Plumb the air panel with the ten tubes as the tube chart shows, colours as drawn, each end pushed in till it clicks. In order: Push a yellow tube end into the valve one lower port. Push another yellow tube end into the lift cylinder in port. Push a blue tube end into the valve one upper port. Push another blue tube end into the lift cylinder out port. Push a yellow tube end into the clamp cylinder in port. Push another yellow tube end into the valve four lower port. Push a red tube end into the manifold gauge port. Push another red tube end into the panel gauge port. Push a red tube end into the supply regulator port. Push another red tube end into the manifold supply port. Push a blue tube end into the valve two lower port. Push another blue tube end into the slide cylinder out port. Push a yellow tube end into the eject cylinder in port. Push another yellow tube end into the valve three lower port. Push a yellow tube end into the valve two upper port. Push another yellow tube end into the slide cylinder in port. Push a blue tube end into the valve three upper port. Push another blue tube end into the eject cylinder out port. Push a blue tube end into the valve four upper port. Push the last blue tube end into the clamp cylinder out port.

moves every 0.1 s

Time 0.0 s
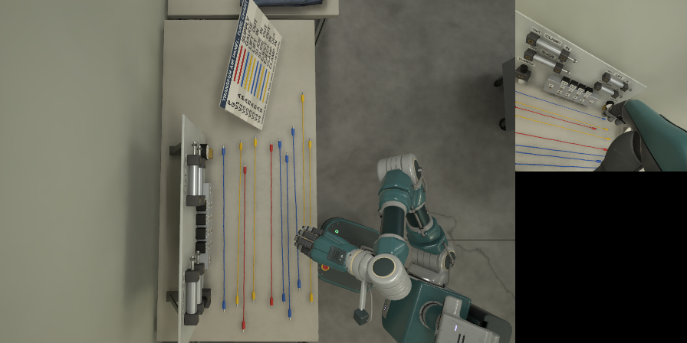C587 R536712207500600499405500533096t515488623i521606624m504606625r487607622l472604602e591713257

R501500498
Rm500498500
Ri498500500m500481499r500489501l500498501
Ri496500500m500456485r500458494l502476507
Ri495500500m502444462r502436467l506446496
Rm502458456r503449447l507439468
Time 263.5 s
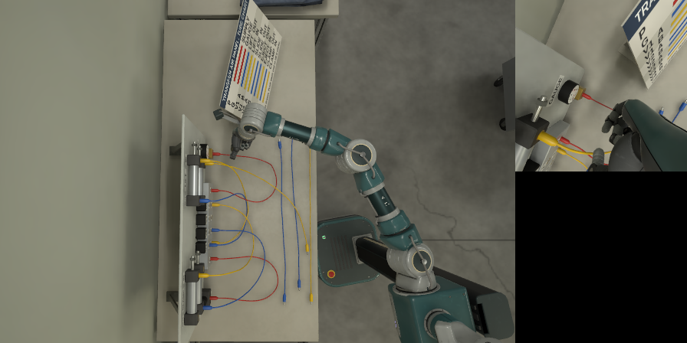C587 R474774279469557424496579561013t517527606i517568608m506543574r490540566l478539560e570733271

R527511493507485502500
R525513487508484502500
R525515486509483503500
R526515485509483503500
R526514484508484503500
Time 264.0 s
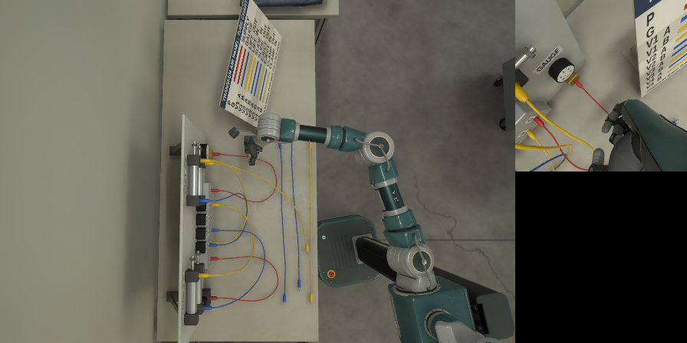C587 R488782274488567427473568568013t517527606i517568608m506543574r490540566l478539560e584737277

R525513482508484503500
R525514479508483503500e522507505
R525514476508483503500e521508503
R525514474508484503500e521507502
R524513472506484505500e522507501
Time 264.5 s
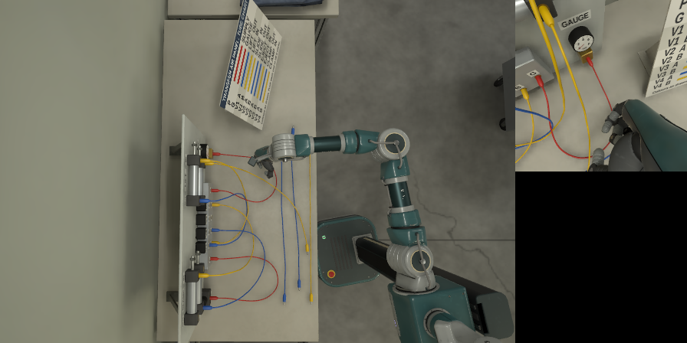C587 R502790263504578437449556565013t517527606i517568608m506543574r490540566l478539560e597740279

R524513471504483506500
R523513470502483507500
R523514468501483508500
R523513466501483508500
R523512464501484508500
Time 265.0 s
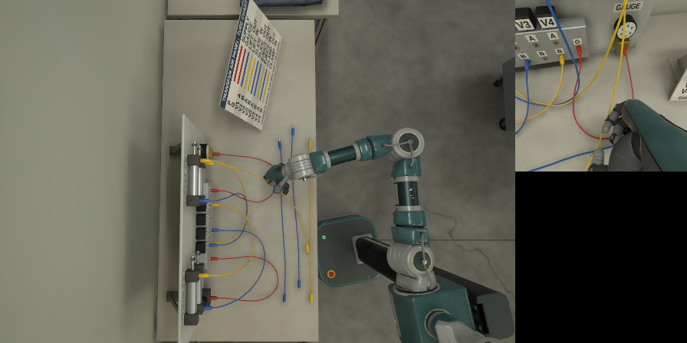C587 R514798247512582444424544548013t517527606i517568608m506543574r490540566l478539560e609743280

R523512461501484508500e519505499
R522513460501483508500e516506499
R522513460501483508500e513503499
R522513459501483508500e509500499
R523513459501483508500e507501499
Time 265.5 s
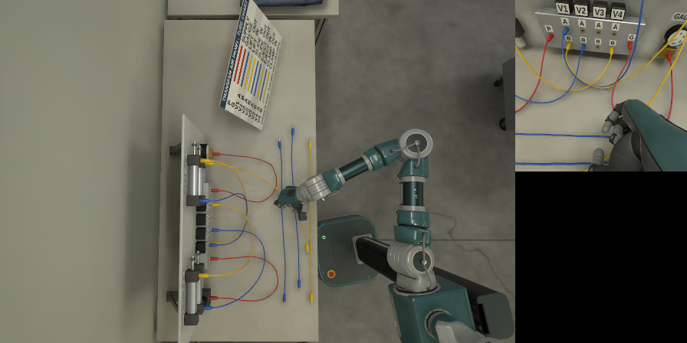C587 R526805226516586451407530522013t517527606i517568608m506543574r490540566l478539560e616744280

R522513459501483508500e504500500
R522513459501483508500
R522513458501484508500
R523513458501484508500e491500500
R522513460501483508500e486498501
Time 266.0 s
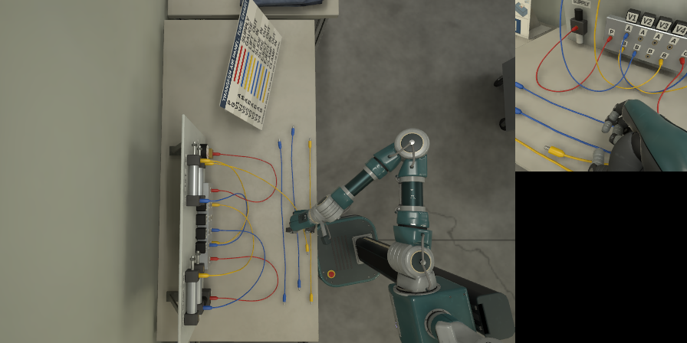C587 R539812205517589458401515492013t517527606i517568608m506543574r490540566l478539560e614744280

R520514463501483508500e477493501
R518517467501484507500e471493500
R513520475499486506500e471494500
R508523484498489505500e474496499
R505520492498492504500
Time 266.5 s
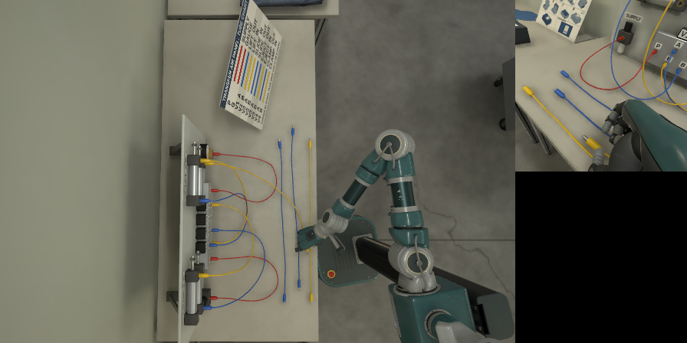C587 R546822190516591463406503466013t517527606i517568608m506543574r490540566l478539560e600741280

R502514497499495502500
R501507499499498501500
hold
hold
hold
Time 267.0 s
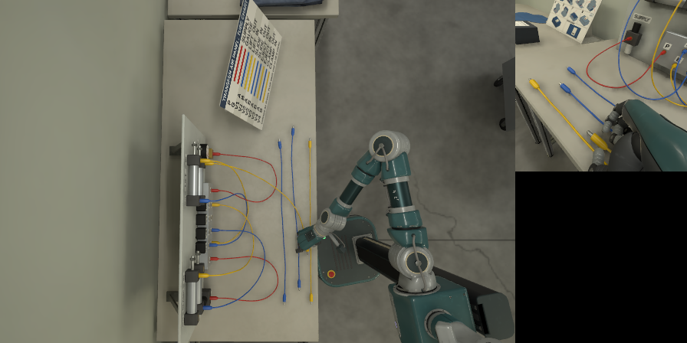C587 R547826190516591462408500461013t517527606i517568608m506543574r490540566l478539560e597741279

hold
hold
R500501499
hold
R500501499
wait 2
R501500498
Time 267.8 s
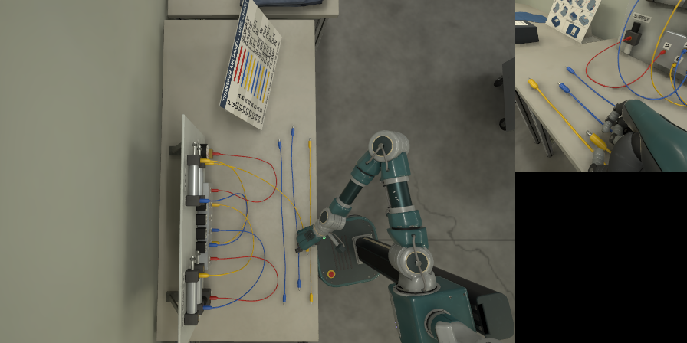C587 R546826190516591462408500461013t517527606i517568608m506543574r490540566l478539560e596741279

R500502497500499500500
R498504496500497500500
R498505496501497500500
R498504496501498500500
R499505497500499500500
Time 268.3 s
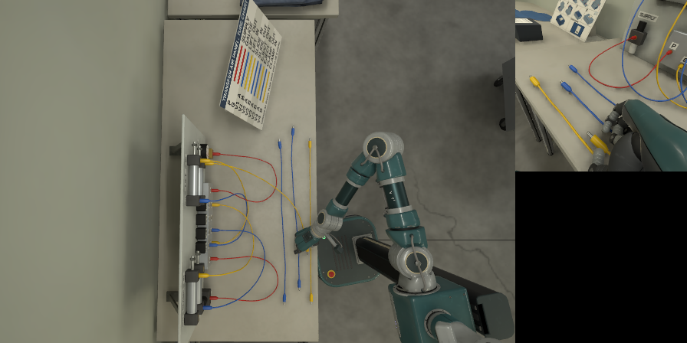C587 R545828189518591464409501458013t517527606i517568608m506543574r490540566l478539560e592742279

R500505498
R500505498500499501500
R500506498
R501506498500499500500
R501506499
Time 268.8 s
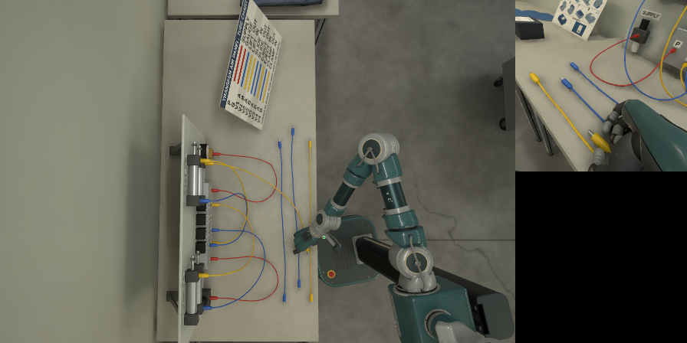C587 R545831188518591463410500456013t517527606i517568608m506543574r490540566l478539560e589742278

R501506499
R501499499
Rt500499502
Rt500498502
Rt500499501
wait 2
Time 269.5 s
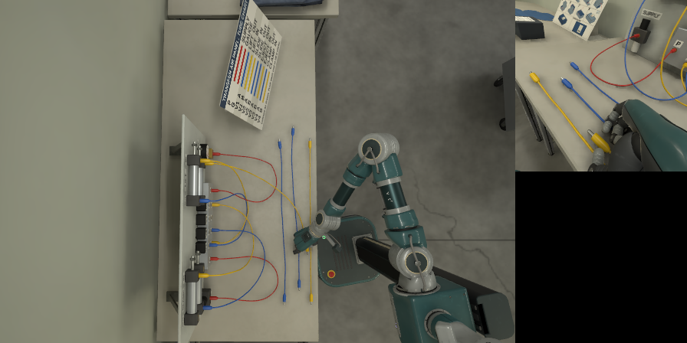C587 R545831188518591464410500456014t517527606i517568608m506543574r490540566l478539560e589742278

Rt500504500i500496500
R501501499t500505500i500495500
hold
R501501499i501495500
Ri501495500
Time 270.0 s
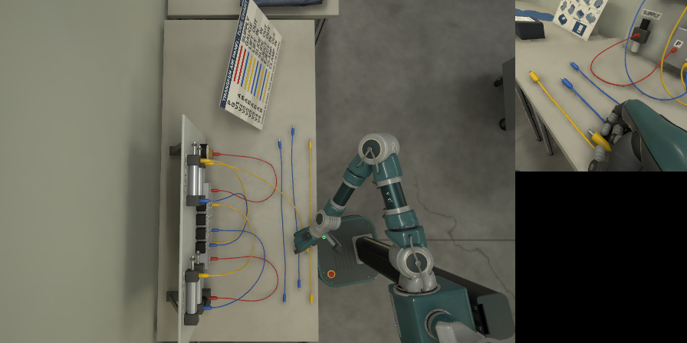C587 R545831189518591463410500456006t518531606i518562608m506543574r490540566l478539560e589742278

Rt500501500i501495500
Rt500502501i500495500
Rt500503501i500495500
Rt500501500i500498499
Rt501511495i502489494m500500498r500500498l501501498
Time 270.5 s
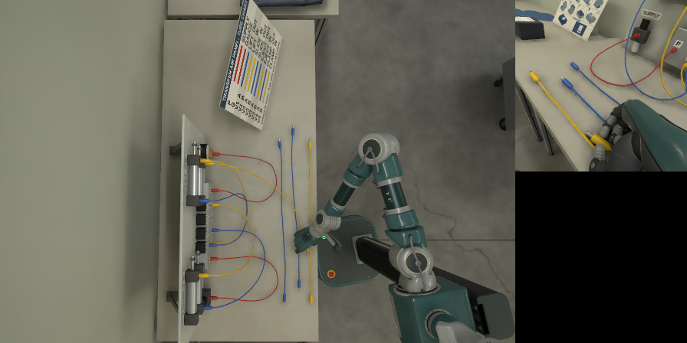C587 R545831189518591463410500456003t518533606i518557608m506543574r490540566l478539560e589742278

Rt502519489i504482487m500500497r500500497
Rt503522487i505480485m500500497l501501497
Rt503522486i505480485m500500497r500500497
Ri505479485m500500497r500500497l501500498
R500502499t503522486m500500497r500500497l500500498
